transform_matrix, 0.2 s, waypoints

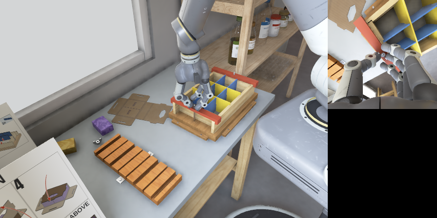R 452 110 121, -2 -7 -100, -37 -93 7, 13, tips 0 -16 174, 30 5 173, 0 20 178, -30 5 173. Camera -114 569 675, 67 -39 -62, -55 -84 -6
matrix: 0.929 -0.369 -0.023 0.452 -0.370 -0.926 -0.071 0.110 0.004 0.074 -0.997 0.121; gripper: 0.013; thumb: 0.000 -0.016 0.174; index: 0.030 0.005 0.173; middle: 0.000 0.020 0.178; ring: -0.030 0.005 0.173

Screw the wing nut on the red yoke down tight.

matrix: 0.965 -0.262 -0.017 0.452 -0.262 -0.963 -0.064 0.108 0.000 0.067 -0.998 0.129; gripper: 0.018; thumb: 0.000 -0.018 0.173; index: 0.030 0.008 0.173; middle: 0.000 0.024 0.178; ring: -0.030 0.007 0.173
